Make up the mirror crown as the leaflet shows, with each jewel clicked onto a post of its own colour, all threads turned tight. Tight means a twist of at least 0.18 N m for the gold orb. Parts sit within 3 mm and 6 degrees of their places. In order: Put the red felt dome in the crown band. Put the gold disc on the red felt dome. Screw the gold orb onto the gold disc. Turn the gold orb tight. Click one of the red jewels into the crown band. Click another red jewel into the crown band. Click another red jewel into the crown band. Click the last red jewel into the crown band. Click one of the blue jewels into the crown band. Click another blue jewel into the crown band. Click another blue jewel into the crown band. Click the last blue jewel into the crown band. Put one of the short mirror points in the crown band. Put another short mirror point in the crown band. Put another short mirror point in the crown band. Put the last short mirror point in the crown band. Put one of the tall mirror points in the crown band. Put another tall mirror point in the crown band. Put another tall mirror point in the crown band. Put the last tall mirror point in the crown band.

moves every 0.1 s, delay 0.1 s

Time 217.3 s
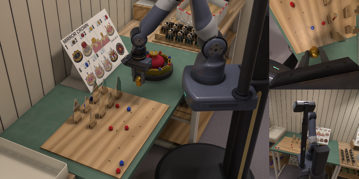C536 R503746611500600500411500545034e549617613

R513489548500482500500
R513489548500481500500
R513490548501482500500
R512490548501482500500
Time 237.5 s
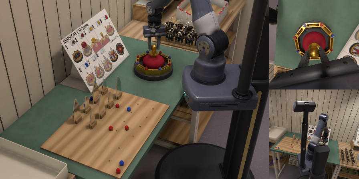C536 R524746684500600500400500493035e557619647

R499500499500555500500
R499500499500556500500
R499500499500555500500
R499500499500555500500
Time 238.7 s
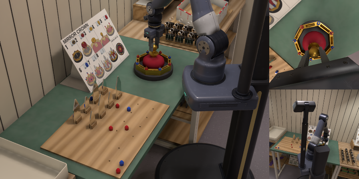C536 R524746684500600500575500566035e557619647

R499500500500556500500
R499500500500555500500
R499500500500556499500
R499500500500556499500
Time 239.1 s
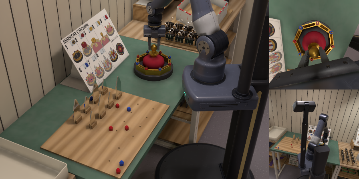C536 R524746684500600500597500477035e557619647

R499500500501555499500
R499500500501556500500
R499500500500556500500
R499500500500556500500
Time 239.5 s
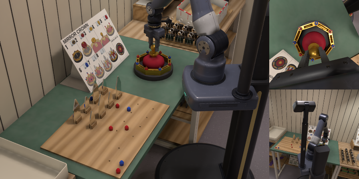C536 R524746684500600501557500418035e557619647

R499500500500555500500
R499500500500556500500
R499500500500555500500
R499500500500551500500
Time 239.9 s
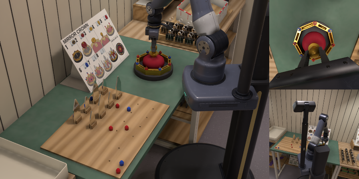C536 R524746684500600500477500403035e557619647

R499500500500533500500
hold
hold
hold
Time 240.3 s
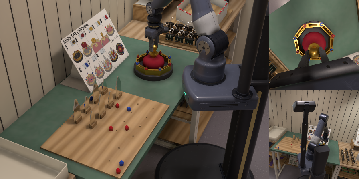C536 R524746684500600500442500418035e557619647

R499500500501500500510
hold
hold
hold
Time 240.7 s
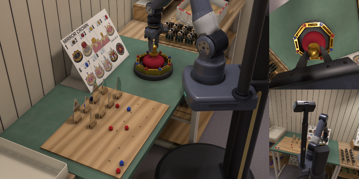C536 R523746684500600501442501418045e557619647

R501500499500488500500
R501500499499466500500
R500499500499450500500
R500499500500446501500
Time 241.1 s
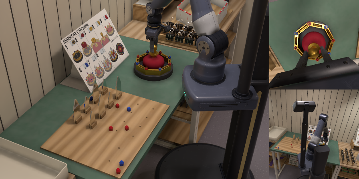C536 R523746684500600500473500404045e557619647

R500500500500445501500
R501500500500446500500
R500500500500446500500
R500500500500445500500
